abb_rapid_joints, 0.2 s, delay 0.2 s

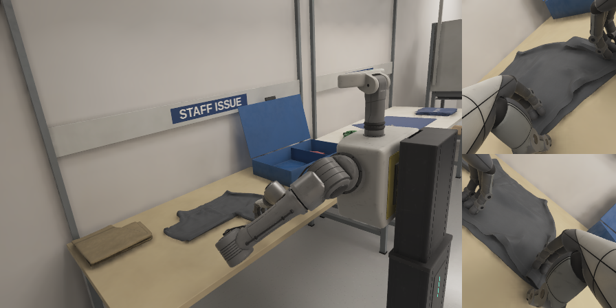R joints 37 41 -76 136 0 -97 88, 480 -91 819, 12 1 -99, 99 3 12, 33, tips 15 26 134, 25 75 135, 7 75 135, -12 74 131. L joints 36 44 -68 133 10 -84 73, 504 96 818, 6 -2 -100, -97 25 -7, 33, tips 15 -26 134, 25 -75 136, 7 -76 135, -12 -74 132. Torso joints 688. Base. Camera -386 999 1549, 74 -61 -29, -66 -75 -11
T_ROB_R: MoveAbsJ [37.0,40.8,-75.6,135.5,0.4,-97.2,87.5], vmax, fine, tool0;
T_ROB_R: g_MoveTo 33.0;
T_ROB_R: Set_thumb [14.5,25.8,133.8];
T_ROB_R: Set_index [25.1,74.8,135.4];
T_ROB_R: Set_middle [6.7,75.2,135.3];
T_ROB_R: Set_ring [-11.5,74.0,131.4];
T_ROB_L: MoveAbsJ [35.8,44.3,-67.9,133.2,10.0,-84.3,72.7], vmax, fine, tool0;
T_ROB_L: g_MoveTo 33.1;
T_ROB_L: Set_thumb [14.5,-26.1,134.1];
T_ROB_L: Set_index [24.7,-74.9,135.5];
T_ROB_L: Set_middle [6.6,-75.8,135.4];
T_ROB_L: Set_ring [-11.7,-74.0,131.5];
Set_torso [688.1];
Set_base [0.0,0.0,0.0];

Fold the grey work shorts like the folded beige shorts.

T_ROB_R: MoveAbsJ [36.9,40.7,-75.8,135.0,-0.1,-96.8,87.6], vmax, fine, tool0;
T_ROB_R: g_MoveTo 0.0;
T_ROB_R: Set_thumb [17.0,50.7,127.6];
T_ROB_R: Set_index [23.4,61.0,131.5];
T_ROB_R: Set_middle [6.7,67.0,133.0];
T_ROB_R: Set_ring [-11.5,68.6,131.3];
T_ROB_L: MoveAbsJ [35.6,44.1,-68.0,132.8,9.5,-84.0,72.8], vmax, fine, tool0;
T_ROB_L: g_MoveTo 27.2;
T_ROB_L: Set_thumb [14.7,-32.2,133.3];
T_ROB_L: Set_index [24.7,-70.5,134.8];
T_ROB_L: Set_middle [6.6,-74.2,134.9];
T_ROB_L: Set_ring [-11.3,-70.1,131.5];
Set_base [0.0,-0.2,0.0];
